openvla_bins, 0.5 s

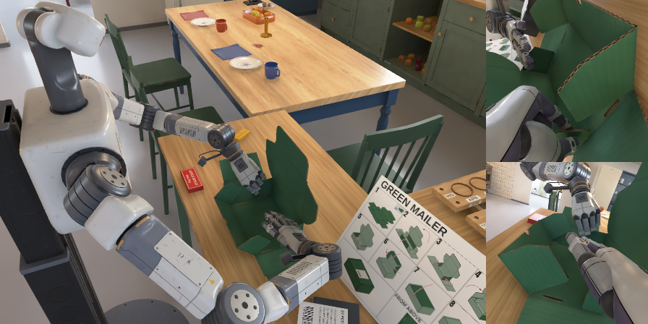R 87 253 1144, -45 52 73, -18 -85 49, 30, tips 55 104 75, 27 144 97, 4 154 102, -18 145 98, -39 123 84. L 44 97 1337, 47 60 65, -34 -56 76, 0, tips 15 -40 124, 17 -54 125, 6 -45 63, -10 -43 56, -22 -42 51. Base. Camera 1700, -2 -80 -60

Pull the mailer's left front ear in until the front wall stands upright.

128 128 128 128 128 128 78 128 128 128 128 128 128 128 128 128 128 128 128 128 127 129 107 94 95 127 122 134 25 127 139 129 127 118 129 128 129 133 128 129 132 128 129 132 128 128 128
